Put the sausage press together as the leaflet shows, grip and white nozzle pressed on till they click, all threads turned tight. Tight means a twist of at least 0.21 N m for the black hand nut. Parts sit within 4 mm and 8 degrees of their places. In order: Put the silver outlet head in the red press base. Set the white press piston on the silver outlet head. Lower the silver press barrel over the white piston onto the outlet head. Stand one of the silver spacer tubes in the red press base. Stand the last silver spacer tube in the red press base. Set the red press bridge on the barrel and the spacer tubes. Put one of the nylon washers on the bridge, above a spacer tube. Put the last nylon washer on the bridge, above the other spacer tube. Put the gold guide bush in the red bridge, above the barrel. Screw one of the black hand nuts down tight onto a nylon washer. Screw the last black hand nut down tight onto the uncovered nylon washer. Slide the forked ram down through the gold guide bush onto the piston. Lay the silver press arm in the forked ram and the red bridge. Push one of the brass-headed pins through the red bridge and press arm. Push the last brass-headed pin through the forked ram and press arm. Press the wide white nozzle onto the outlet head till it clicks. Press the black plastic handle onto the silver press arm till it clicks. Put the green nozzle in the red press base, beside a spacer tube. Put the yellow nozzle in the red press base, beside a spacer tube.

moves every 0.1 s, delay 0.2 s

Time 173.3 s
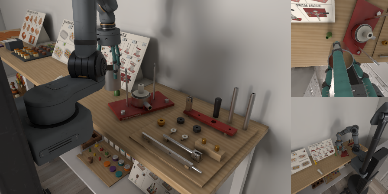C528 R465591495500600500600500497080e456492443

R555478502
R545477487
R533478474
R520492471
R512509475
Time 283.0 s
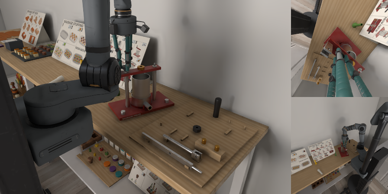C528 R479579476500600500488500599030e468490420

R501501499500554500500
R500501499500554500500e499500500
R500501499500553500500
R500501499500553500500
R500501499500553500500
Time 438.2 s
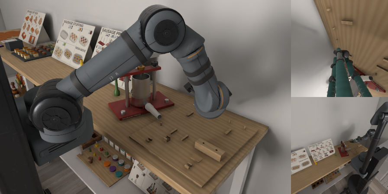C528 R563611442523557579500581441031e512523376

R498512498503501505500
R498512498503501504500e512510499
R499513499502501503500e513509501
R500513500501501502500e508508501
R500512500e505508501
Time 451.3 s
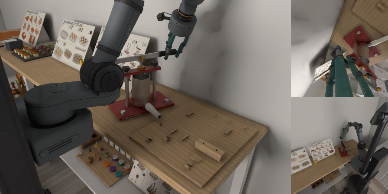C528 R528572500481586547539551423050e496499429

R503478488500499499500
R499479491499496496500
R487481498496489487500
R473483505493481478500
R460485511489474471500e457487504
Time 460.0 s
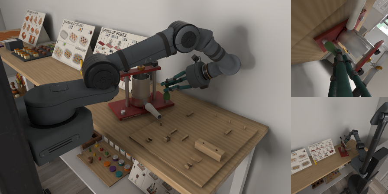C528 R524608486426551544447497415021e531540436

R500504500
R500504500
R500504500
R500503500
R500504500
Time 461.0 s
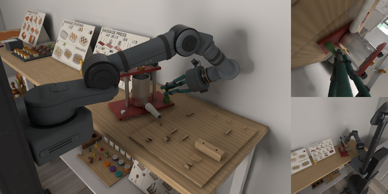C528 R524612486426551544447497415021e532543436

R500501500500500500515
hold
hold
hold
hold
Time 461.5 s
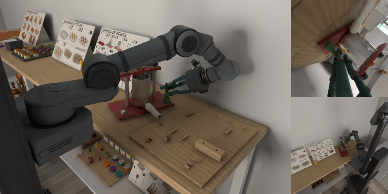C528 R524612486426551544447497415034e532543436

hold
R501499500
R508494495
R515488490500500500507
R519482488
R517477490
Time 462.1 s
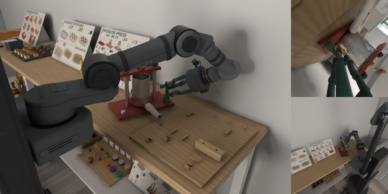C528 R527610484426551544447497415036e533544434

R516464491
R514451493
R505443498
R494442505501501501500
R483443514
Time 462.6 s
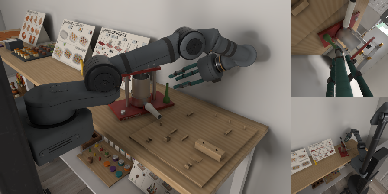C528 R535591480427552544447497415043e534541428

R475446519501501502500
R470450522501501502500
R468455523501501502500
R462465527502501502500
R457477531502501502500
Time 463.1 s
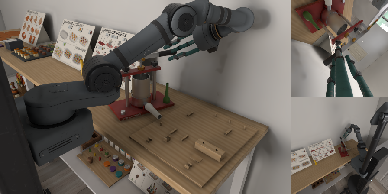C528 R522559490427550547445498417043e521520432

R454493535501502502500
R453506536501502502500
R453512535501502502500
R454515534501502501500
R454518534501502501500
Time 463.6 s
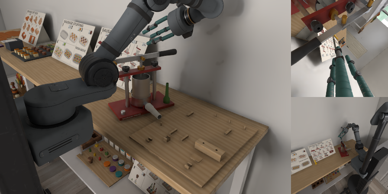C528 R499556506427546551442498418043e501506442

R453520535501503501500
R454521535501503501500
R455523533501502501500
R456524533501502501500
R456525534501503500500
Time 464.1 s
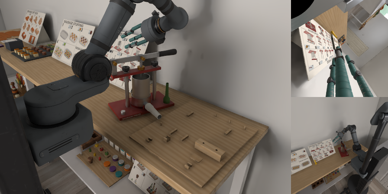C528 R473566525428542555439498421043e487504454

R455525534501503500500
R456525533502502501500
R456525533502502501500
R456525533501503501500
R455526533501503500500
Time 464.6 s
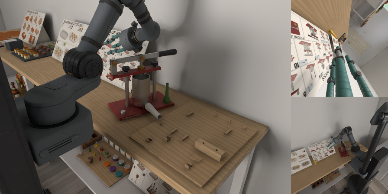C528 R449579543428538558436498423043e475509470

R456526533502503500500
R457526534502503501500
R458526534502503501500
R460526531
R463526528501502501500
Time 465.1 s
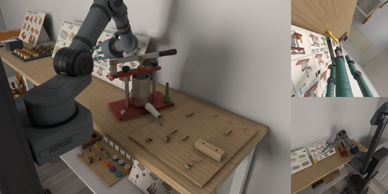C528 R424594561430535562433498426043e461520488

R470525523501502501500
R478523518502502500500
R485520513
R491518509501501500500
R496511505
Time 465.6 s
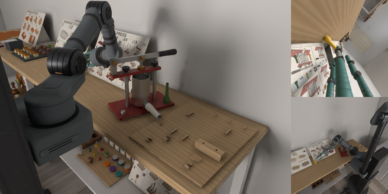C528 R407607574431533564431498427043e450533499

R499503502
hold
hold
R493504507
R486509515
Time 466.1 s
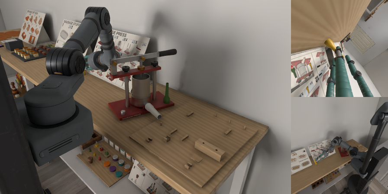C528 R405611575431532565431498428043e449535500

R482510516
R486507514
R492504508
R498502503500501500460
R500500500500501500460
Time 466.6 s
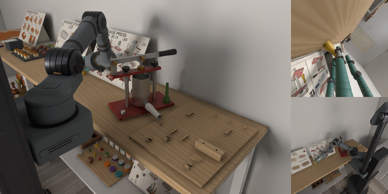C528 R398615582431532565431498427043e444541503

R500500500500501500460
hold
hold
hold
R500500500500499500460
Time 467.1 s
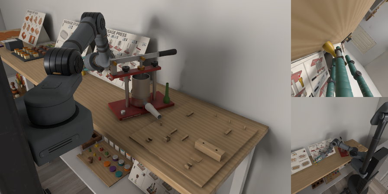C528 R398615582432532566430498428042e443541503

hold
hold
hold
hold
hold
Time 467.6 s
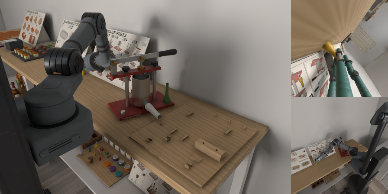C528 R398615582431532565431498428027e444541503

hold
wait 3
R500498499
R503490495
R506481489
R514473477500499500500
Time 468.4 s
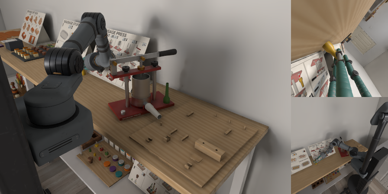C528 R399613582431532565431498428026e444539503

R521468466500498500500
R525467459500497500500
R525469457500496500500
R526470456499496501500
R526471455499496501500
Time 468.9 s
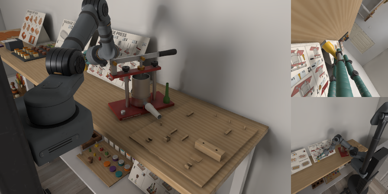C528 R408599566431533565431499428026e453520491

R527471455500496501500
R526471455
R526471455500497501500
R526471455500496501500
R527471455500496501500
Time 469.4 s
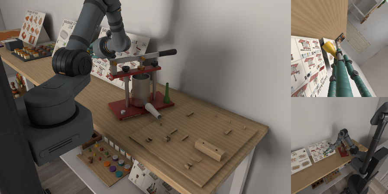C528 R423583542429533562434499425026e463504470

R528472455500496500500
R528472454500496500500
R527473454500496501500
R527474454500496501500
R528474454
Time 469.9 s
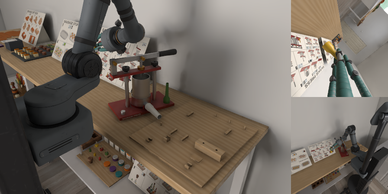C528 R439567517427534559437499422026e468494446

R528475453500496501500
R528476452
R529478452500496501500
R529481451500496501500
R530485451500496502500
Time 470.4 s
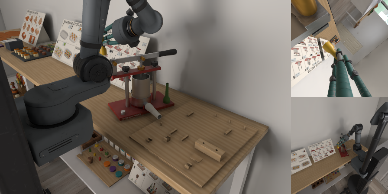C528 R454554491425535556440499420026e470491426

R530489450500496502500
R531497449500496501500
R531505449
R529517453500497501500
R525529459
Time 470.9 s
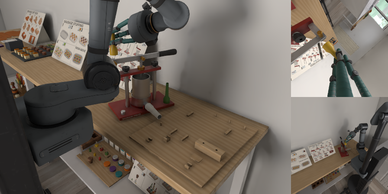C528 R470548464422535552444498417026e482492411

R517543474499497500500
R508553489
R500557503
R495557512
R492556516
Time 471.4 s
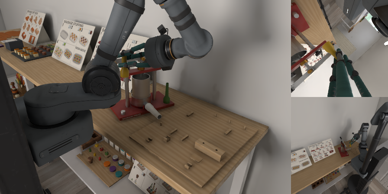C528 R480570450419532549447497415026e506501410

R492554516
R493547514
R495538511
R497530507
R498523504
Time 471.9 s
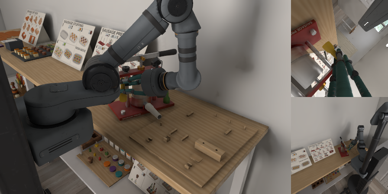C528 R476598458419533549447497415025e523518420

R499513502
hold
hold
hold
R500502500
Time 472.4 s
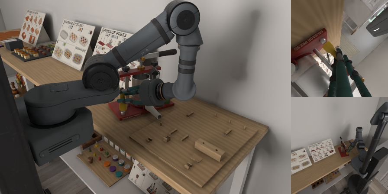C528 R475606460420535549447498415026e526522422

R500504501
R500504501
R500504500
R500504500499500500500
R500504500
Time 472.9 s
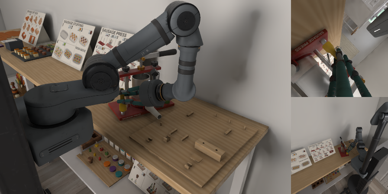C528 R475608460420534549447498415025e527524422

R500504500
R500504500
R500504500
R500503500
R500504500
